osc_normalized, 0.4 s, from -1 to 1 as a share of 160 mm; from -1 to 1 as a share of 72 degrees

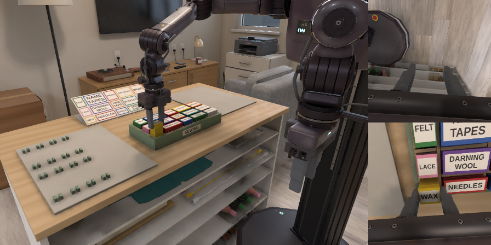R 563 -211 91, 0 1 -100, -92 -40 0, 36. L 389 299 167, 0 0 -100, 91 41 0, 51. Base. Camera 737 601 467, -30 -86 -41, -94 33 0

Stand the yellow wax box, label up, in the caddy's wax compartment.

[0.008, 0.001, -0.066, 0.000, 0.000, 0.000, 0.40, 0.000, 0.000, 0.000, 0.000, 0.000, 0.000, 0.08, 0.000, 0.000, 0.000]
